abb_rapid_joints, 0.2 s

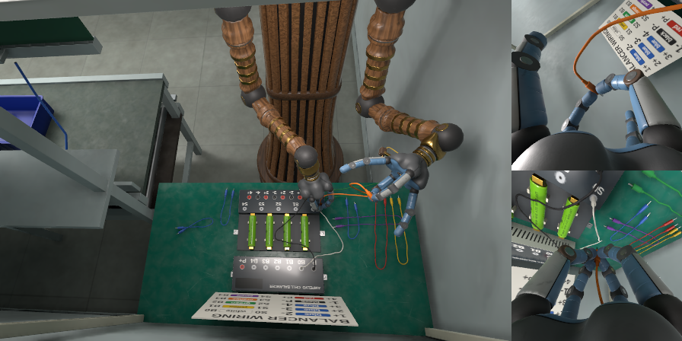R joints -16 -1 -15 111 1 -85 -44, 549 61 195, 34 25 -91, 18 93 32, 6, tips 0 -13 178, 15 0 179, 0 12 178, -11 0 178. L joints -1 7 23 128 69 -86 -28, 649 167 576, 62 -77 -15, -31 -6 -95, 4, tips 0 11 162, 115 0 177, 0 -12 162, -115 0 177. Torso joints 622. Base. Camera 934 -63 1466, -39 -11 -92, -4 99 -10
T_ROB_R: MoveAbsJ [-16.5,-1.2,-15.4,110.8,1.2,-84.6,-44.2], vmax, fine, tool0;
T_ROB_R: g_MoveTo 5.8;
T_ROB_R: Set_thumb [0.0,-13.1,178.0];
T_ROB_R: Set_index [14.6,0.1,178.7];
T_ROB_R: Set_middle [0.4,12.3,178.2];
T_ROB_R: Set_ring [-11.0,-0.3,178.3];
T_ROB_L: MoveAbsJ [-1.3,7.0,22.5,128.3,69.1,-85.5,-27.5], vmax, fine, tool0;
T_ROB_L: g_MoveTo 4.0;
T_ROB_L: Set_thumb [0.0,11.5,162.2];
T_ROB_L: Set_index [115.4,-0.1,176.7];
T_ROB_L: Set_middle [0.1,-12.1,161.8];
T_ROB_L: Set_ring [-115.4,0.0,177.0];
Set_torso [622.4];
Set_base [0.0,0.0,0.0];

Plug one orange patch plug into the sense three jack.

T_ROB_R: MoveAbsJ [-14.1,-3.1,-13.0,113.6,1.1,-88.5,-45.0], vmax, fine, tool0;
T_ROB_R: g_MoveTo 0.0;
T_ROB_R: Set_thumb [0.0,2.6,168.2];
T_ROB_R: Set_index [-10.4,-1.9,161.7];
T_ROB_R: Set_middle [0.4,-9.7,164.2];
T_ROB_R: Set_ring [11.7,-0.2,163.5];
T_ROB_L: MoveAbsJ [-3.2,7.6,20.3,123.2,68.7,-86.8,-27.3], vmax, fine, tool0;
T_ROB_L: g_MoveTo 0.0;
T_ROB_L: Set_thumb [0.0,-0.3,152.5];
T_ROB_L: Set_index [115.5,-0.1,176.6];
T_ROB_L: Set_middle [-0.8,5.0,147.8];
T_ROB_L: Set_ring [-115.2,0.0,177.1];
Set_base [-0.1,0.1,0.0];
